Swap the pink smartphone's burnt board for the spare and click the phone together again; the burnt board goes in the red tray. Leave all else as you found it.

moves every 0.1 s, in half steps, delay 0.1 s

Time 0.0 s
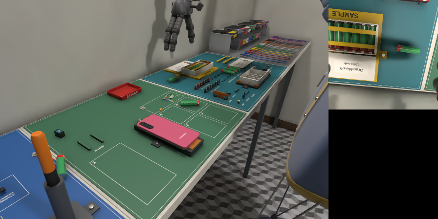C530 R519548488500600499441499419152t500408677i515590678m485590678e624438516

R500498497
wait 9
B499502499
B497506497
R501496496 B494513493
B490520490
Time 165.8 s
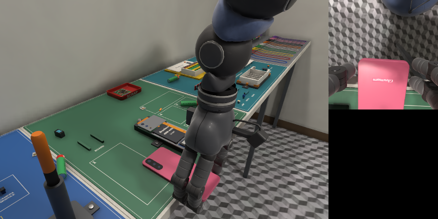C530 R520583327500600500437500423083t500446676i515552678m485552678e607451374

Rt500505499i500495500m500495499
Rt500505496i500495496m500495496
Rt500506495i500495495m500494493
Rt500504500i500499501m500497500
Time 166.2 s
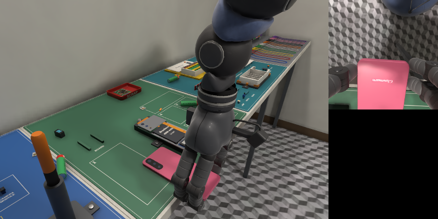C530 R520583327500600500437500423072t500452674i515546676m485546675e607451374

Rt500510501i500495503m500494502
Rt500516500i500490502m500489502
Rt500517498i500486499m500486499
Rt500516497m500485498
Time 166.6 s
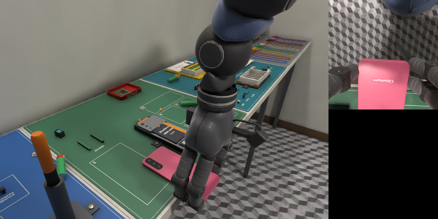C530 R520583327500600500437500423070t500454675i515547678m485546677e607451374

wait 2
R500492497e505494497
R500484497e509490492
R500470497e515486492
R498460499e520482488
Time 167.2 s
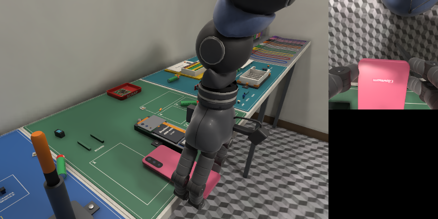C530 R520581327500600500437500423070t500454675i515546678m485546677e608449373

R497454503
R496454507
R494462526
R491476545
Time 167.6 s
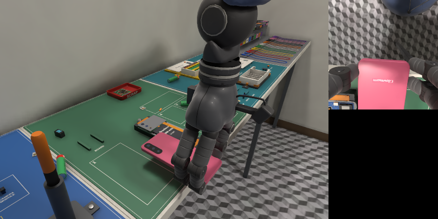C530 R520572329499600500437500422070t500454675i515546678m485546677e612445370

R486488569e519506506
R481494584e515508507
R481500591500498500500e509512511
R480504588
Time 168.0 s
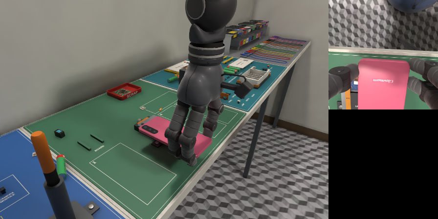C530 R517570345500600499437499422070t500454675i515546678m485546677e616445371

R486514572
R490524552503500500500
R492522528
R497514510
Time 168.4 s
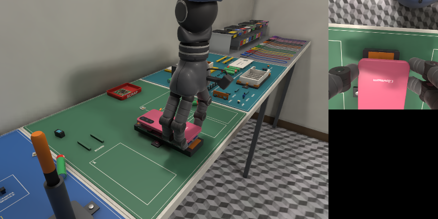C530 R514574359500600499437499422070t500454675i515546678m485546677e617449374

R499506502
hold
hold
hold
R498504496502498501500
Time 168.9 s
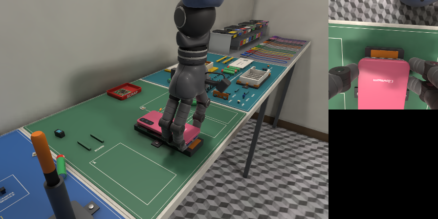C530 R514575360500600500437500422070t500454675i515546678m485546677e616451375

R497510497
R498514499502500501500
R498512499
R500506497
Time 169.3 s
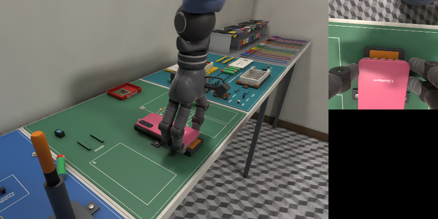C530 R514578360499600500438500422070t500454675i515546678m485546677e615452376

hold
hold
R500498497t500508499i500493499m500493499
Rt500501500i500500501m500500501
Rt500499502i500502500m500502502
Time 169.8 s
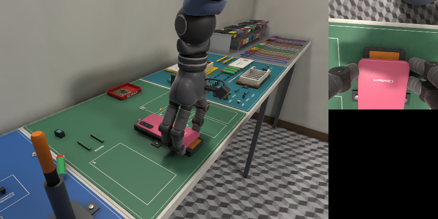C530 R514579360499600501438500422070t500454675i515546678m485546677e615453376

Rt500498502i500503500m500503501
Rt500497501i500503499m500503500
Rm500502500
Rt500498500i500501500
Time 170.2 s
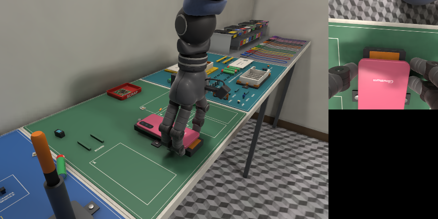C530 R514579360499600501438500422076t500451677i515549678m485549678e615453376

Rt500498500
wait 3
R500492497e501494496
R500486497
R498476499
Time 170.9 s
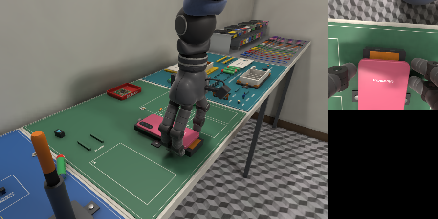C530 R514578360499600500438500422080t500448677i515550678m485550678e615452376

R497470500
R496474507
R494484519
R489492541
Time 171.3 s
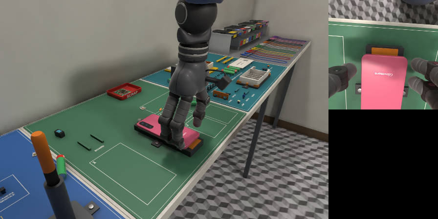C530 R514573361499600501438500422080t500448677i515550678m485550678e617449374

R485496558e492508504
R484498565500500497500e487506502
R485498561e486508504
R488498545e492508506
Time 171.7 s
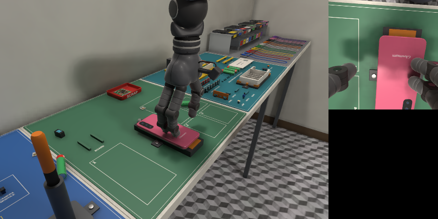C530 R511573373500600500438500422080t500448677i515550678m485550678e615450374

R492498528e496506505
R497498510e499502502
hold
hold
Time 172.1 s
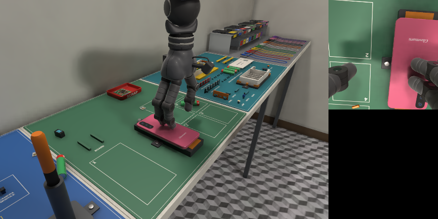C530 R510573380500600500438500422080t500448677i515550678m485550678e614451375

R500502497
R498506499500502500500
R498508499
R500506497
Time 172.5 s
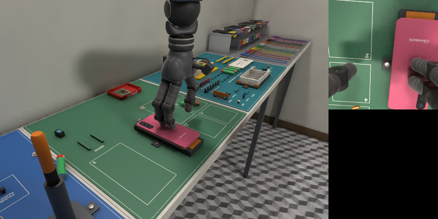C530 R510574380500600500438500422080t500448677i515550678m485550678e614451375

R500508497
R500512497
R500514497
R500516497
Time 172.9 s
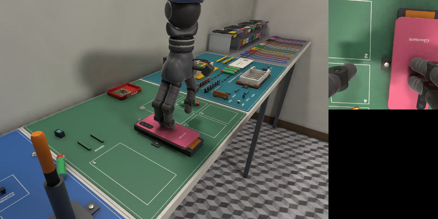C530 R510574380499600499437499422079t500448677i515550678m485550678e615452376

R500518497i500501501
R501520498i500502501m500502501
R501520498
hold
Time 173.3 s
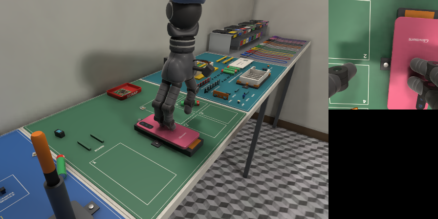C530 R510575380498600498438497422079t500448677i515549677m485549677e616454377

R500520497i500502502m500502502
Rm500503502
Ri500503502
hold
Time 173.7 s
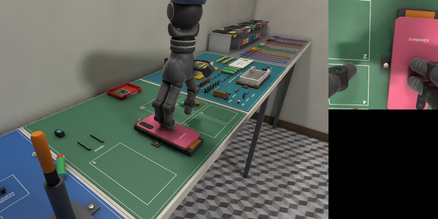C530 R510575380497600497438496422079t500448677i515549677m485549677e616454377

Rm500504502
R500514497
R500508497i500504502
R498496496m500504502
R500480497
R506460505
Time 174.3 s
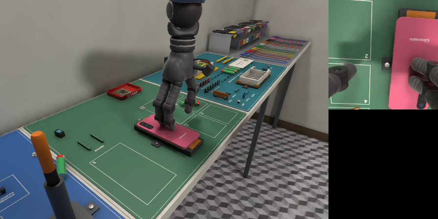C530 R510574380499600498437498422081t500448677i515552679m485552679e616453377

R514442514i500499499m500499499e517466477
R522436521i500498499m500497499
R520440522i500498499m500498499
R513450516m500499499
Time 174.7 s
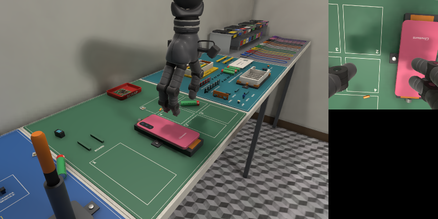C530 R513563384500600500437500422081t500448677i515551679m485551679e619447372

R505460507
R498472499
R497482497
hold
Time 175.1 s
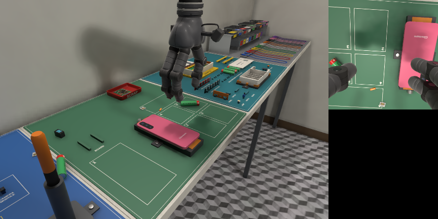C530 R515555386500600500437500422080t500448677i515551678m485551678e621444369

hold
hold
hold
hold
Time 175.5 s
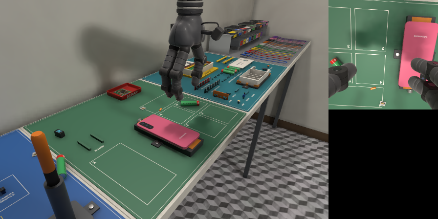C530 R515555386500600500437500422080t500448677i515551678m485551678e621443369

hold
hold
hold
hold
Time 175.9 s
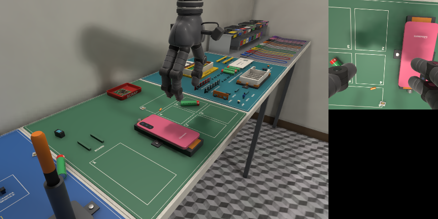C530 R515555386500600500437500422080t500448677i515551678m485551678e621443369

done
